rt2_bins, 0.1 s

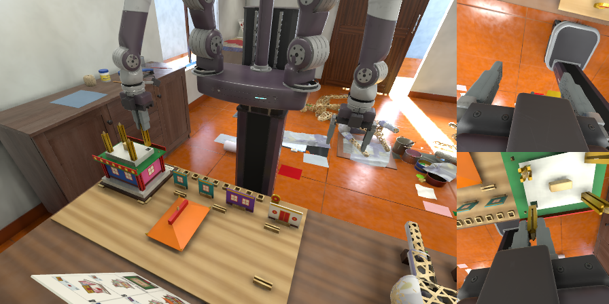R 368 -287 993, 0 1 -100, -1 -100 -1, 15. L 165 374 983, 1 1 -100, 0 -100 -1, 94. Base. Camera 893 280 1384, -75 -33 -58, -41 91 1

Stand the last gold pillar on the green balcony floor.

0 128 128 127 128 128 128 254 128 128 128 128 128 128 0 128 128 128
